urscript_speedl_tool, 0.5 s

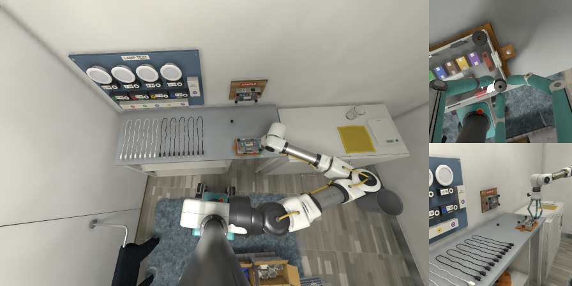R 307 987 310, 0 100 0, 66 0 -75, 25, tips 0 -19 199, 17 9 199, -17 9 199. Base. Camera 1043, 0 94 34, 100 0 0

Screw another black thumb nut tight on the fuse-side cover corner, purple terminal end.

speedl(in_tool([0.000, -0.001, 0.001, 0.01, -0.01, 0.46]), a=5)
rq_move(249)
set_thumb([0.000, 0.006, 0.000])
set_index([-0.013, -0.007, -0.002])
set_middle([0.017, -0.008, -0.002])
set_base([0.000, 0.000, 0.000])
